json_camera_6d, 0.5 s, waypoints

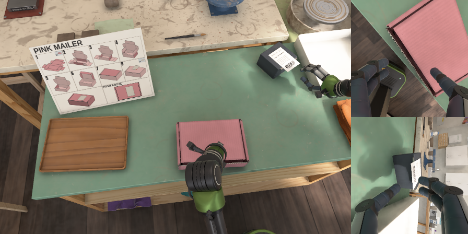R 543 -179 1050, -54 -52 66, -23 -66 -72, 34, tips 0 -26 145, 12 25 146, -12 25 147. L 109 154 853, -1 28 96, 58 -78 23, 81, tips 0 50 145, 12 -48 146, -12 -48 146. Base. Camera 1828, -3 -44 -90
{"right": {"position": [0.543, -0.179, 1.050], "rotation": [-0.807, 0.539, -0.241, -0.227, -0.660, -0.716], "gripper": 0.034, "thumb": [0.000, -0.026, 0.145], "index": [0.012, 0.025, 0.146], "middle": [-0.012, 0.025, 0.147]}, "left": {"position": [0.109, 0.154, 0.853], "rotation": [-0.815, -0.558, 0.157, 0.580, -0.780, 0.234], "gripper": 0.081, "thumb": [0.000, 0.050, 0.145], "index": [0.012, -0.048, 0.146], "middle": [-0.012, -0.048, 0.146]}, "base": [0.000, 0.000, 0.000]}

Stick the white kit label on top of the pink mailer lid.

{"right": {"position": [0.515, -0.208, 1.074], "rotation": [-0.807, 0.539, -0.241, -0.227, -0.660, -0.716], "gripper": 0.021, "thumb": [0.000, -0.020, 0.145], "index": [0.012, 0.018, 0.146], "middle": [-0.012, 0.018, 0.147]}, "left": {"position": [0.109, 0.154, 0.853], "rotation": [-0.815, -0.558, 0.157, 0.580, -0.780, 0.234], "gripper": 0.081, "thumb": [0.000, 0.050, 0.145], "index": [0.012, -0.048, 0.146], "middle": [-0.012, -0.049, 0.146]}, "base": [0.000, 0.000, 0.000]}
